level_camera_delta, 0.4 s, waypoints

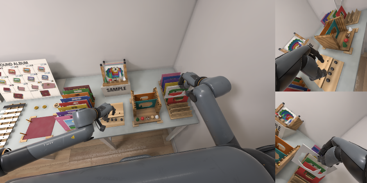R 250 494 385, -4 98 20, -17 -21 96, 0, tips 16 42 123, 24 54 125, 6 54 124, -13 40 58. L -170 639 264, 1 100 0, -45 0 -89, 12, tips 17 -26 123, 25 -67 124, 6 -43 74, -13 -40 66. Base. Head -8 55. Camera 777, 0 82 57, 100 0 0

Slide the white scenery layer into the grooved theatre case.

R407493473501500500500t507536479i498479489m500483490r500502499 L500500500t500500500i500500500m500500500r500500499 B500500500
